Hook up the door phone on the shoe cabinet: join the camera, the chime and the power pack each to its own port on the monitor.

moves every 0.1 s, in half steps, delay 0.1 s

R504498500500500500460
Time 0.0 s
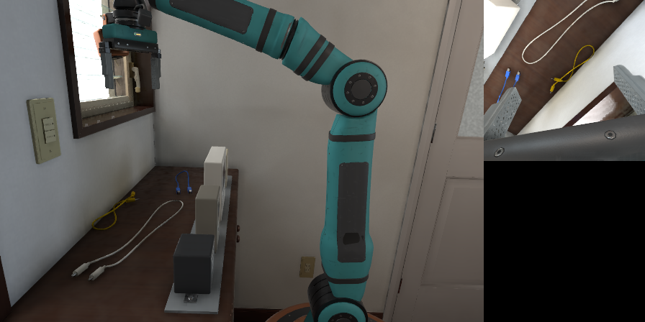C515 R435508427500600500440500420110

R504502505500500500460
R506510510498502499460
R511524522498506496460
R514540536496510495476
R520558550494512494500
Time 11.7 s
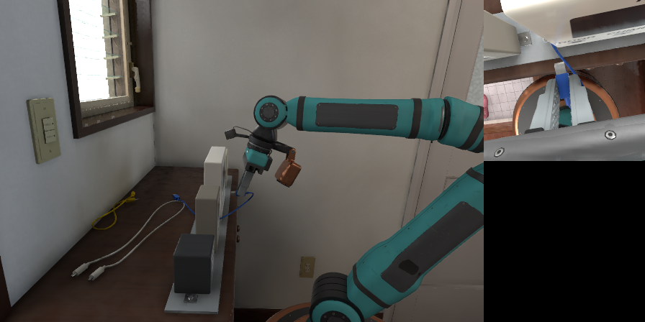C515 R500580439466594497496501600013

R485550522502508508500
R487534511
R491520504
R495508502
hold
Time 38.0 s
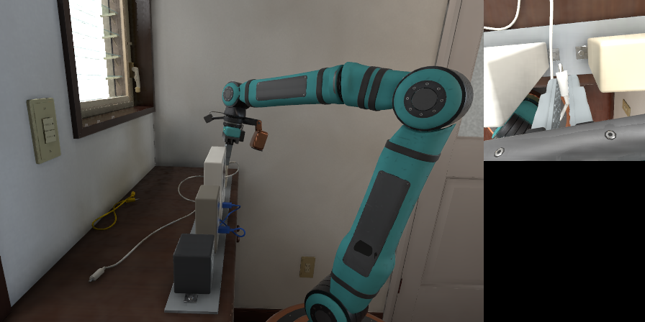C515 R490573490481598495494504600011

R546544439505518524500
R522546437504502521500
R504544440502492517500
R493538452500488512500
R490532469501492507500
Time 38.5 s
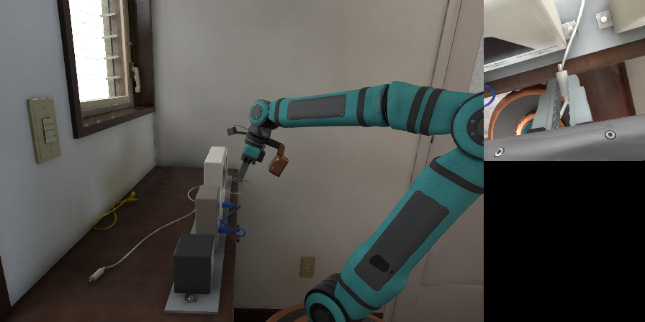C515 R498583478466594501503500600011

R490524485
R494516494
R496508500500498500500
hold
hold
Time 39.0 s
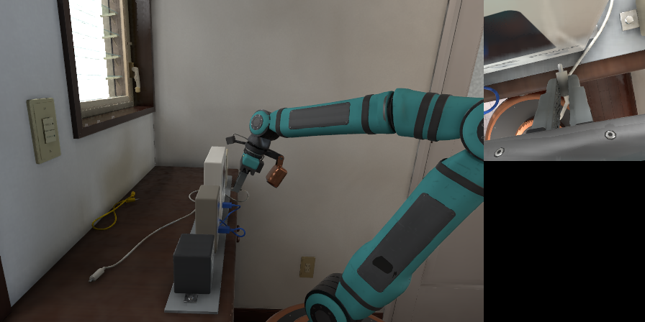C515 R496588474463593499499500600011

hold
hold
hold
R501498498
R499498497
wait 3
R497498501501500498500
R493498501500500496500
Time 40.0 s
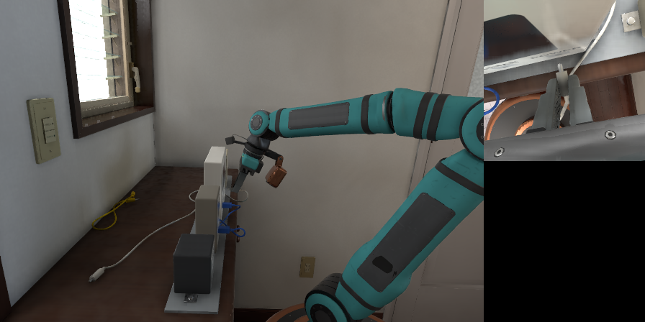C515 R496588474463593499499500600011

R488498500500500496500
R486498501
R488498500501500498500
R491498500
hold
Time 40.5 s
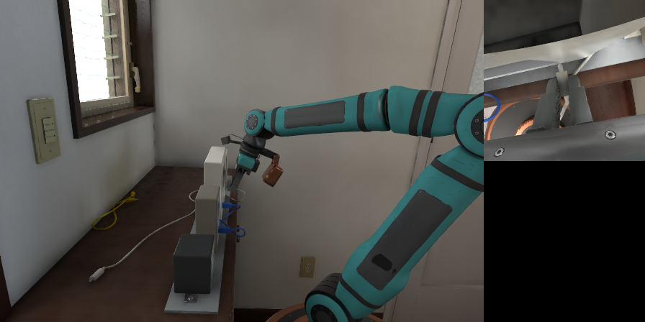C515 R493588474465594500499500600011

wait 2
R497500501
R494502499
R488502500
R482504499
hold
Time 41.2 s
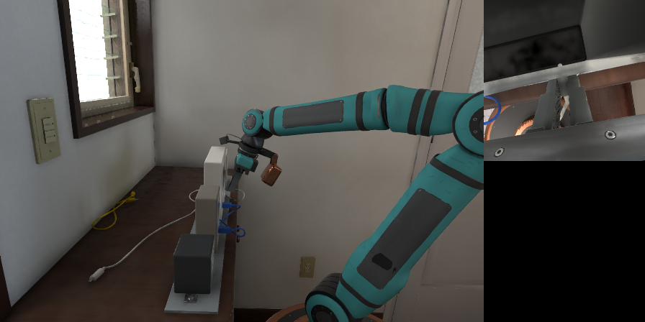C515 R492588474466594500499500600011

hold
hold
R498502499
R502500501500500500514
hold
hold
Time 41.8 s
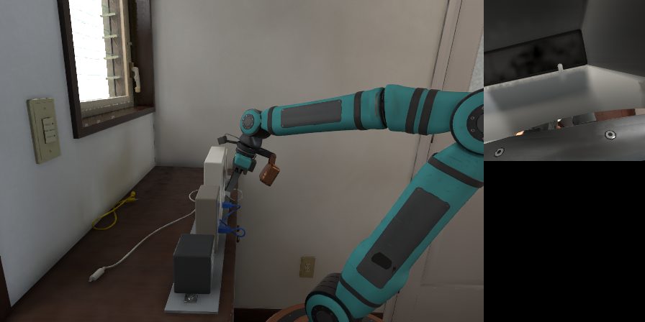C515 R491588474466594500499500600025

R501498498
R504496498
R505490498
R508480498
R511464493499502502500
R515446486501502503513
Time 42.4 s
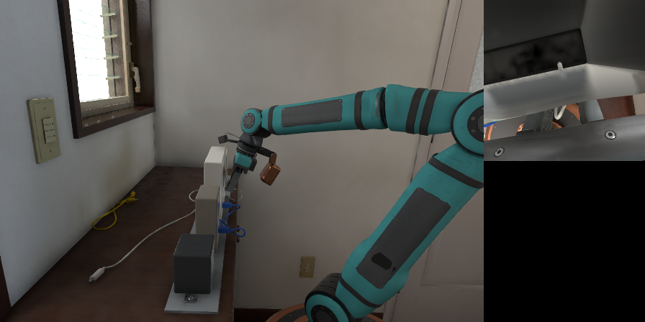C515 R491587474466594500499500600025

R518424476502502504500
R521408466504502505500
R519392454503504506500
R515388444505502507500
R506392437503498506500
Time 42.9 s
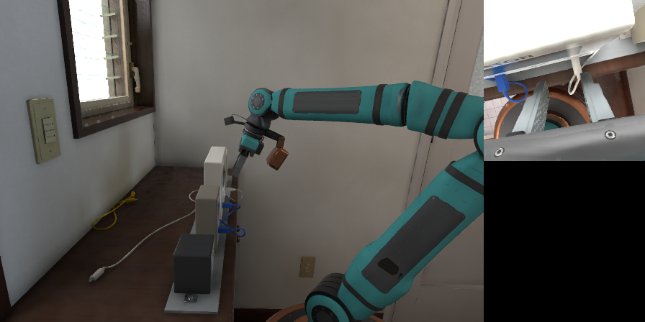C515 R496566467462593503502498600038

R493404432502490504500
R473426425502478501500
R457446418499466497500
R437468412497452494500
R422486406497442489500
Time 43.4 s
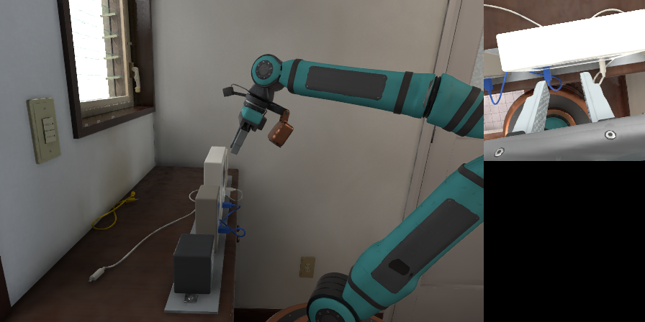C515 R491548449461592499487495599038

R410498403498436487500
R407504401501432487500
R409514400500434488500
R411524401501438489500
R416536404500444491500
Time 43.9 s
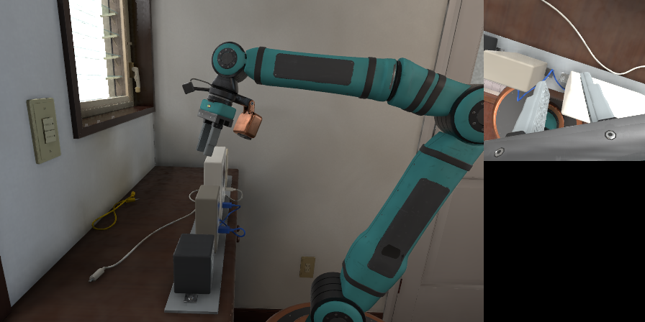C515 R471548427476596484440499580038

R418546405501448494500
R422558406499454497500
R426566408500458500500
R428570409500460500500
R429572410500462500500
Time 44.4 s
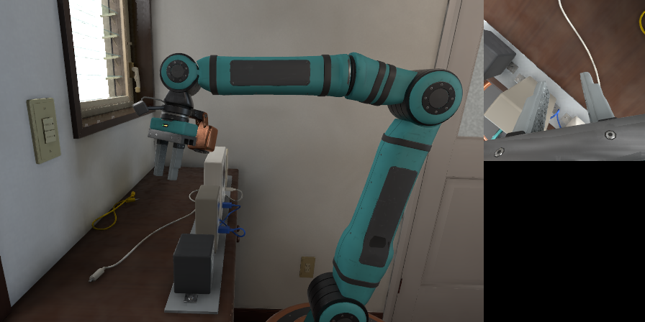C515 R455558408487597478416500554038

R431576411497466501500
R436576413497468501500
R442576416495474502500
R447574424494478503500
R457566434494482503500
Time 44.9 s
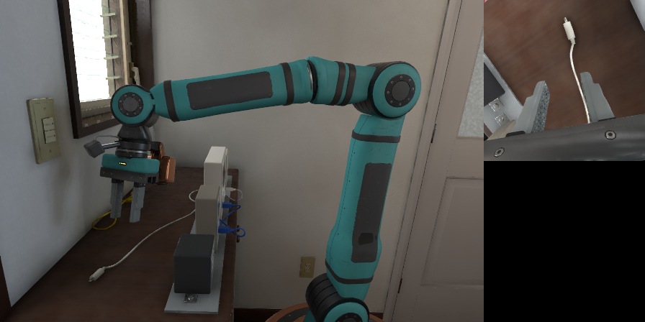C515 R438577385493596474404501528038

R468554447494486503500
R477538464495492502500
R486524476496494502500
R493512489
hold
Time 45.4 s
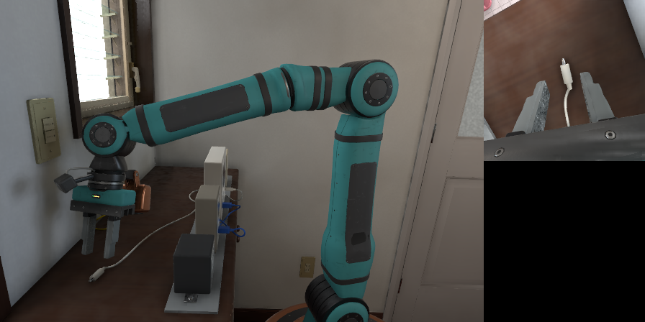C515 R431588375494595470402500519038

hold
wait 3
R504496500
hold
hold
hold
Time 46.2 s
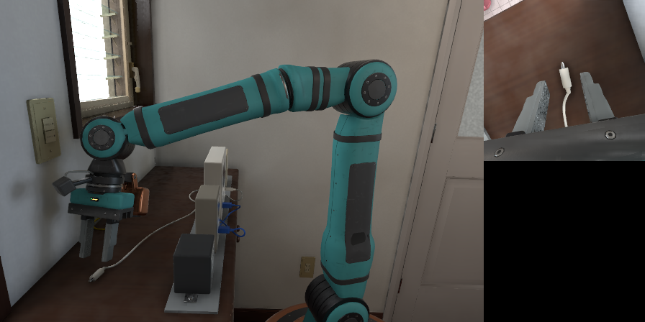C515 R431588375494595470402500519038

R502506501500500500486
R502516501
R502528501
R503534499
R503534499
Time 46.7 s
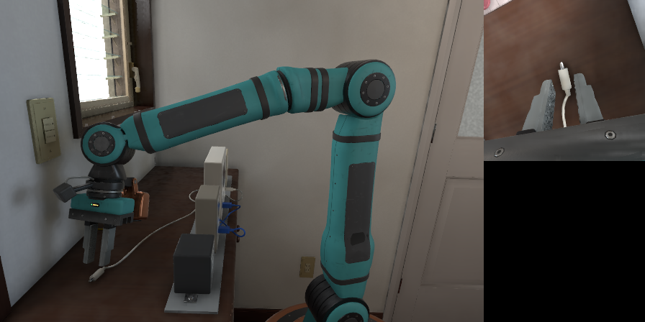C515 R431593375494595470402500519024

R503528499
R503520502
R503512502
R502504501498502499500
hold
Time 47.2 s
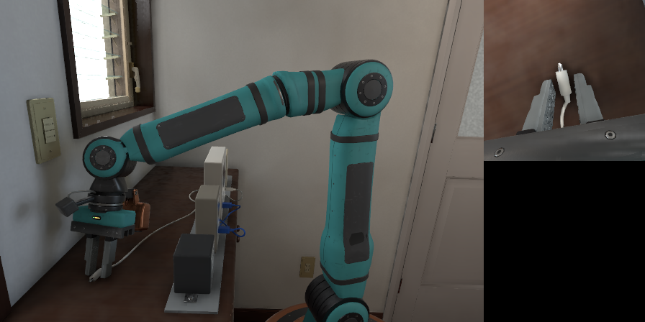C515 R431598375494595470402500519024

hold
hold
R503498499502500501476
hold
hold
hold
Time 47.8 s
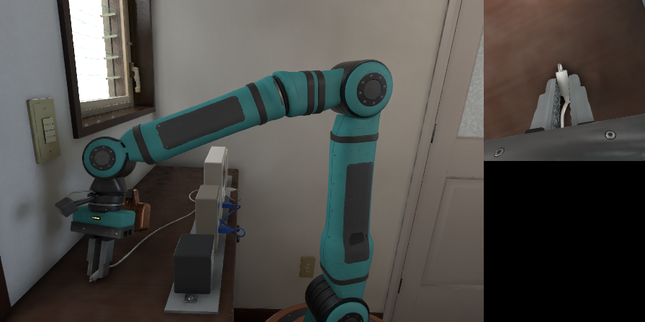C515 R431598375494595470402500520011

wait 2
R503490502500498500500
R504482505
R512470516503492499500
R519462527505486498500
R533454546510476494500
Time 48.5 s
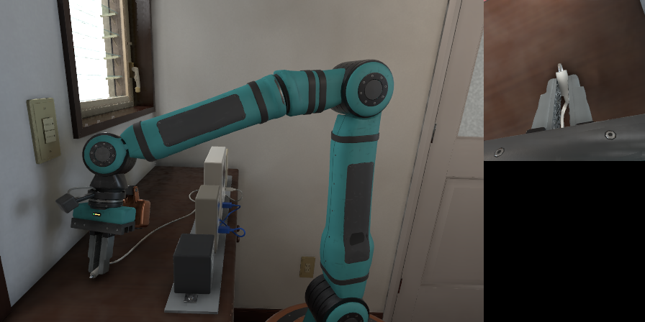C515 R432594377495596471401500517011

R544452560516466493500
R561454567521454491500
R576458564526446491500
R593462548531440490500
R602464530533438491500
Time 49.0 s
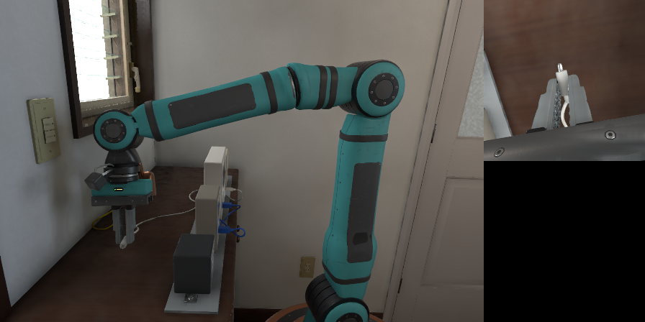C515 R444584390508599486401506484011

R612466508534434492500
R621466493532430495500
R623472485527428497500
R625478486517426498500
R621488493504424493500
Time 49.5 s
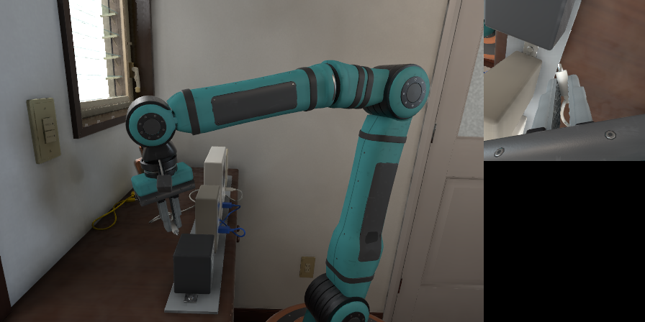C515 R471577391511598517424519438011

R617496497493420489500
R603506501488414481500
R589510502485408478500
R570512503488402477500
R552510502491398479500
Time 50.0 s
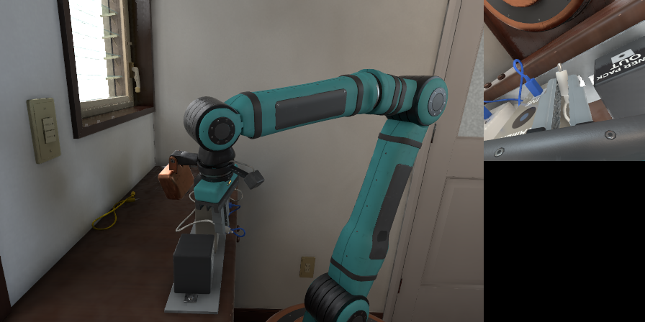C515 R493578390509598519477520405011

R532508500496392482500
R519508499500388484500
R513508498502386485500
R512508500502384488500
R513506498506384490500
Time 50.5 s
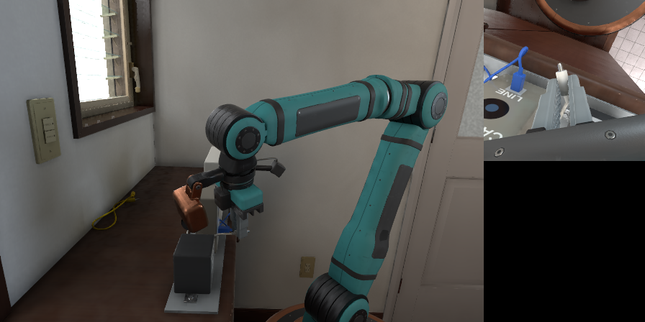C515 R501580391505597524569514429011

R513506498508384491500
R507506495509384492500
R506506490508384493500
R504504481510384494500
R501502473511384497500
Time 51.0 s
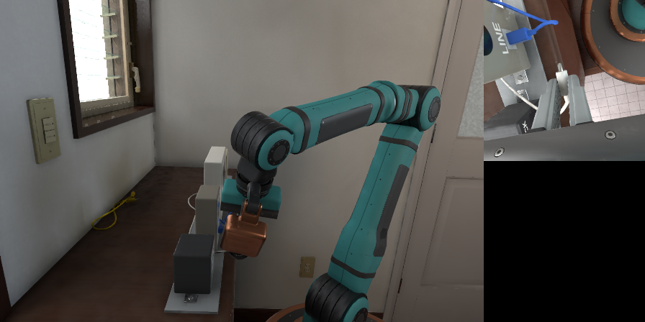C515 R503582390489596527599510506011

R496500463513384498500
R491498456510384499500
R487498449509388500500
R486502451508394502500
R486508455510410503500
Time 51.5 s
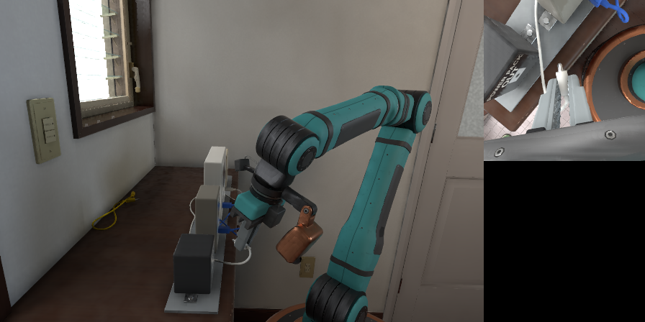C515 R501582380468594513546504589011

R484516463507426504500
R483522474505450503500
R486522485502468501500
R489520491
R493514496500494500500
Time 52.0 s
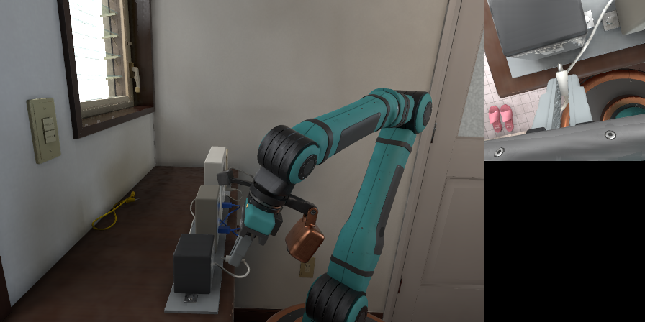C515 R498587374463593500500500600011

R497508498
hold
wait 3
R501500498
R500500496
hold
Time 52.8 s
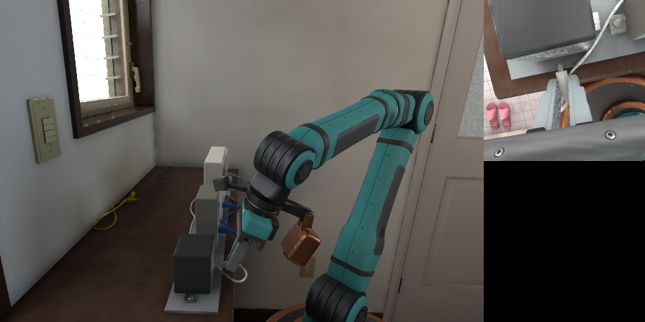C515 R497589374463593499499500600011

hold
hold
R497498498499500497500
R494498499499500493500
R489498499500500491500
R487498499502500492500
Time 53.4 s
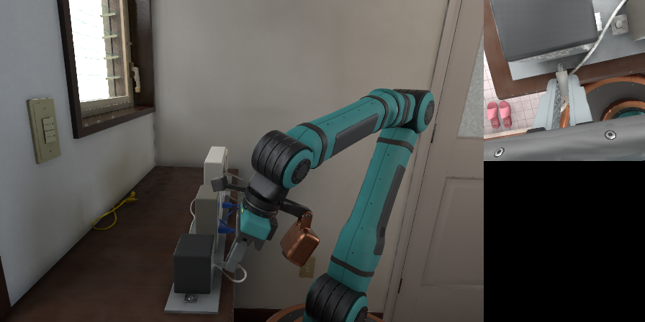C515 R496588374466594499499501600011

R487498499
R491498500
R497498498500500500500
hold
hold
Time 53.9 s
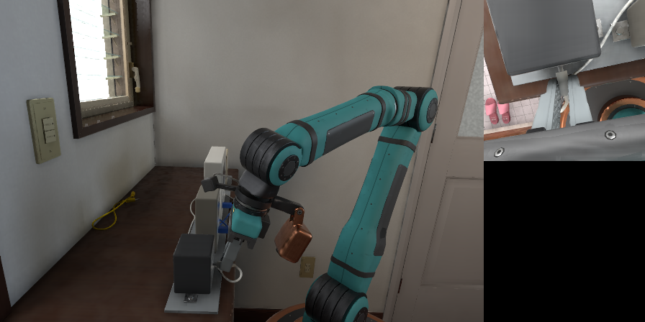C515 R494588374469595500499500600011

hold
R497502498
R494504499
R488504498
R482504499
R482506499
hold
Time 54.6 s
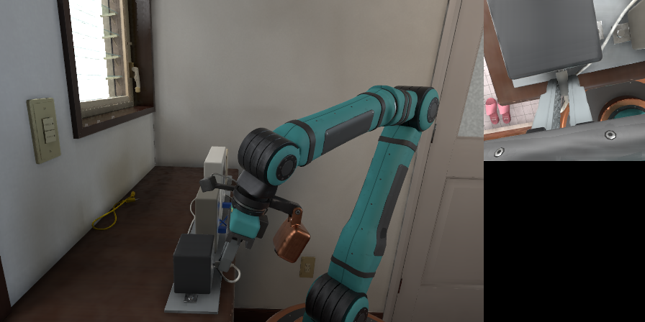C515 R492588373469595499499500600011

hold
R498502499
R501500498500500500514
hold
hold
hold
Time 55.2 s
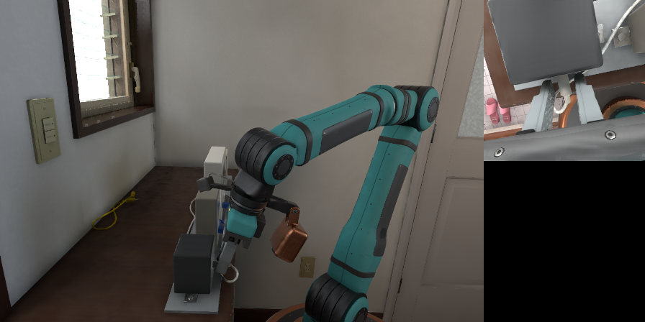C515 R492588373469595499499500600025

R503498499
R505490498
R507482499
R506464501502504501500
R503448506503506502540
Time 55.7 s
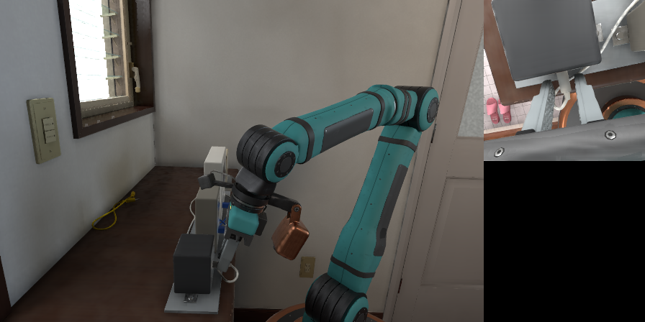C515 R493585374469595500499500600025

R495426513505512503540
R486410520507516504540
R473398528510522503523
R461398536511526504500
R449410549511530504500
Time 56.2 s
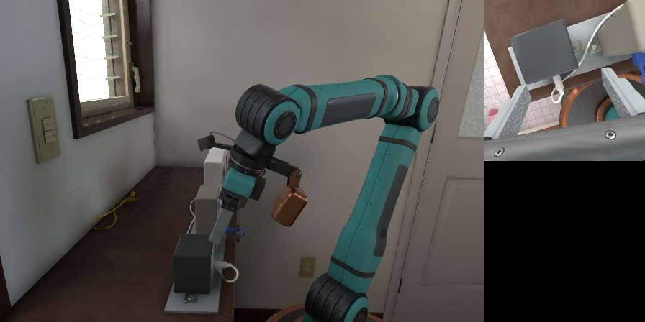C515 R490567378467594508511495599084

R442428562509532505500
R436452576505534503500
R432472588502536504500
R428492599500536504500
R425502605497538505500
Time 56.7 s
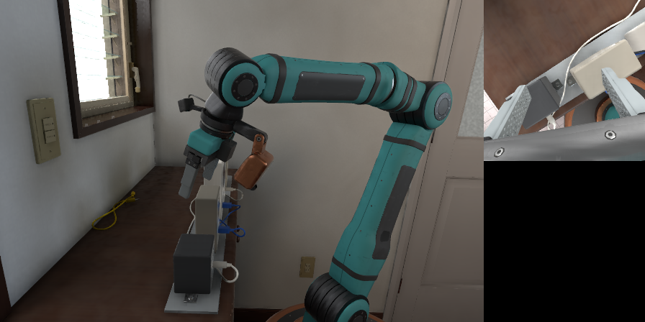C515 R474554397469593521540492592084

R425510609497538505500
R425514609497538505500
R425520609499538506500
R426524607501538507500
R427532608502538508500
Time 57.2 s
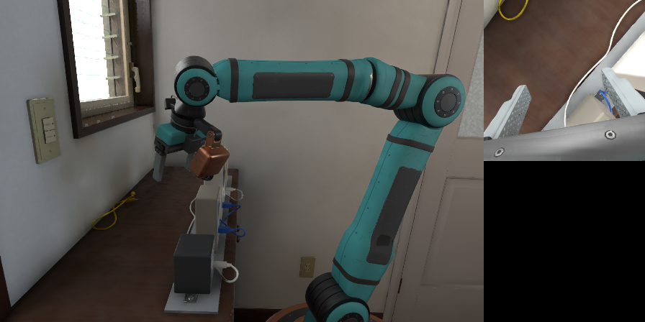C515 R456558422473592527566497575084

R428538607503536506500
R429544605503536506500
R430548603504536505500
R430548603506534506500
R431550601506534506500
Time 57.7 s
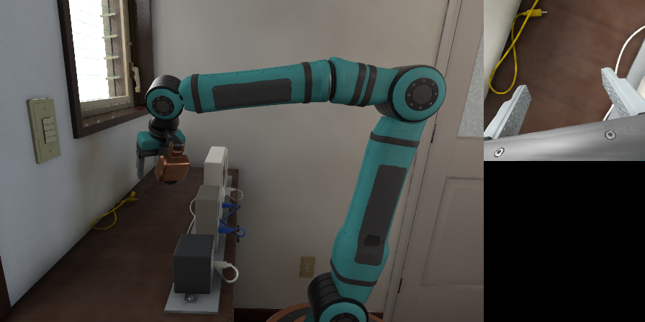C515 R439568447479591536585499553084

R432552600506532506500
R436554597507530504500
R441556593507526504500
R445554586507524504500
R454548573505520503500
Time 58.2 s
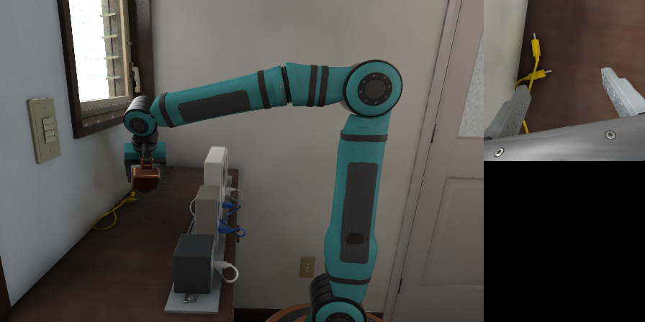C515 R424581469485589544595499532084

R462540559505516503500
R475528541503510502500
R484518528503506502500
hold
R499502506
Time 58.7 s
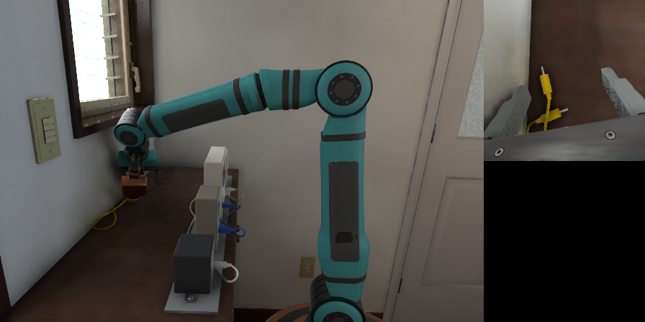C515 R417588478488587548597500524084

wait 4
R503496502
hold
hold
hold
R503506499500498500500
R502514501500496500500
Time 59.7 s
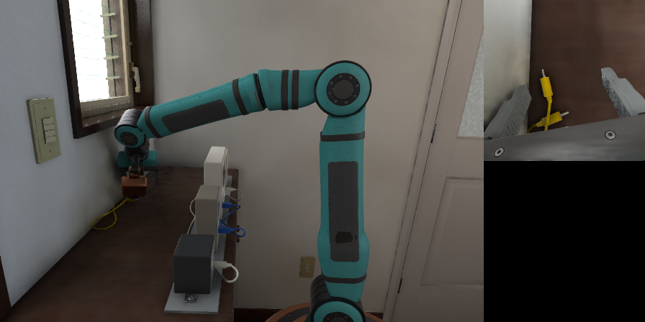C515 R417588479488587548597500524084

R502528501498494499500
R502534501497492501500
R503536499
R503530499500496500500
R502520501
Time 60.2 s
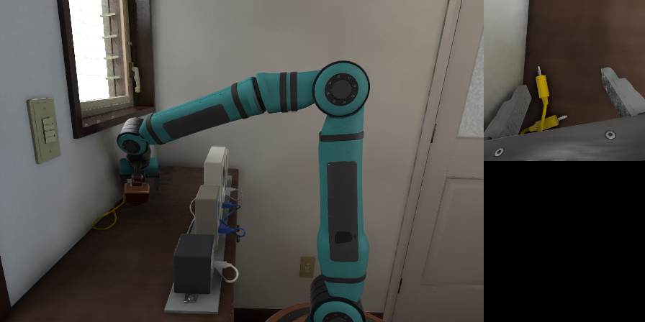C515 R417595479486588546596500529084

R502512501
hold
hold
R503498499500500500460
R503498499500500500460
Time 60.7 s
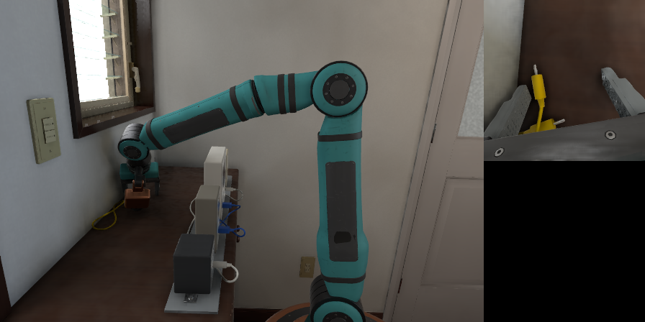C515 R417597479486587546596500529084

R503498499500500500460
R502498501500500500460
R502498501500500500466
hold
hold
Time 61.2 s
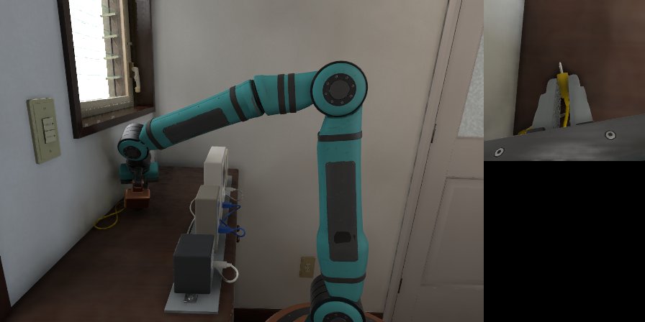C515 R417597479486587547596500529011

hold
hold
hold
hold
hold
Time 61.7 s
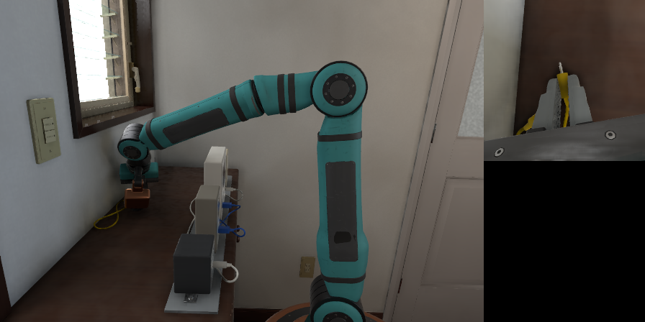C515 R417597479486587546596500529011

hold
R504490500
R506480501499504502500
R514466503496514500500
R526458508492528498500
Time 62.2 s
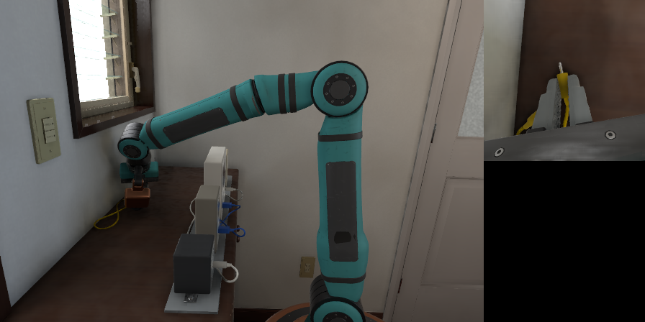C515 R418595479487588546596500528011

R540448514488548498500
R555440520484566500500
R571438524480584503500
R582440526477596503500
R591448526478604506500
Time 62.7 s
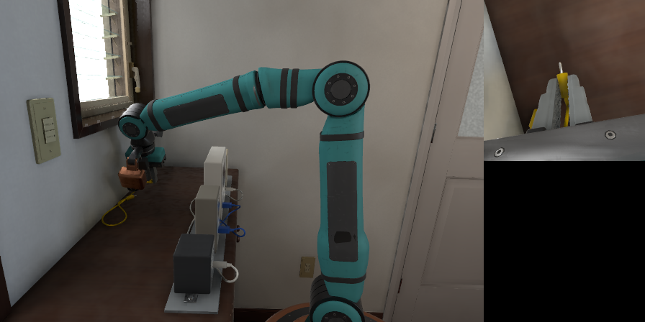C515 R429583483507593536598501480011

R594454525479608509500
R599462524484610512500
R601470520489610512500
R606478516493610512500
R607484514496610511500
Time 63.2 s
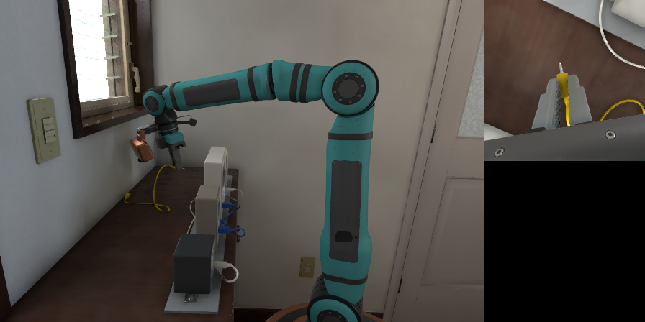C515 R451574488519598510546500411011

R606486512499610511500
R604488511501612507500
R601490509502612505500
R598492505501612503500
R592494499500612500500
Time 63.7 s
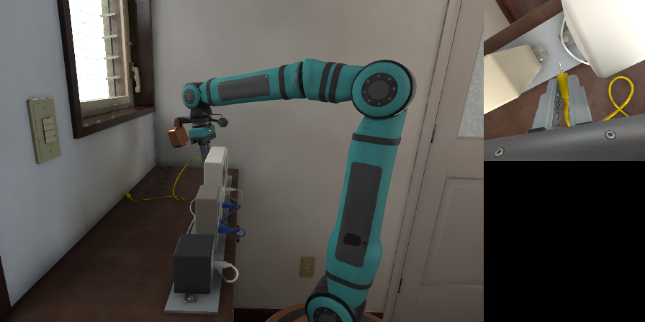C515 R475572491512599494458499409011

R586496494499614497500
R577498486496616495500
R566500477493616496500
R555502464489616496500
R543504456488616498500
